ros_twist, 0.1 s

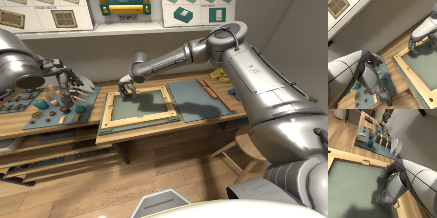R 693 71 75, -1 0 -100, 52 85 -1, 49, tips 13 18 134, 25 83 136, 7 84 135, -12 84 132. L 614 279 200, 0 0 -100, -100 0 0, 104, tips 9 10 133, 25 -112 135, 6 -113 135, -11 -113 131. Base. Head -13 46. Camera 134 -17 499, 67 -16 -72, -23 -97 0

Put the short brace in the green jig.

right_twist: {linear: {x: 0.005, y: -0.263, z: -0.002}, angular: {x: -0.02, y: -0.04, z: -1.18}}
right_gripper: {position: 0.049}
right_thumb: {thumb_x: 0.000, thumb_y: 0.000, thumb_z: 0.000}
right_index: {index_x: 0.000, index_y: 0.000, index_z: 0.000}
right_middle: {middle_x: 0.000, middle_y: 0.000, middle_z: 0.000}
right_ring: {ring_x: 0.000, ring_y: 0.000, ring_z: 0.000}
left_twist: {linear: {x: 0.000, y: 0.000, z: 0.000}, angular: {x: 0.00, y: 0.00, z: 0.00}}
left_gripper: {position: 0.104}
left_thumb: {thumb_x: 0.000, thumb_y: 0.000, thumb_z: 0.000}
left_index: {index_x: 0.000, index_y: 0.000, index_z: 0.000}
left_middle: {middle_x: 0.000, middle_y: 0.000, middle_z: 0.000}
left_ring: {ring_x: 0.000, ring_y: 0.000, ring_z: 0.000}
cmd_vel: {linear: {x: 0.000, y: 0.000}, angular: {z: 0.00}}
head: {pan: 0.00, tilt: 0.00}
